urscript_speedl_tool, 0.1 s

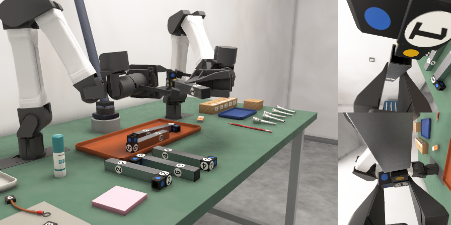R 0 105 944, 52 -5 85, 6 100 3, 46. L 52 117 847, -46 7 -88, 6 100 4, 24. Camera 1103, 0 22 98, 100 -1 0

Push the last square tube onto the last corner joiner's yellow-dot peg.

speedl(in_tool([0.023, 0.000, -0.019, 0.00, 0.08, 0.00]), a=5) # right
rq_move(133) # right
speedl(in_tool([0.012, -0.010, -0.002, 0.03, 0.07, -0.02]), a=5) # left
rq_move(206) # left
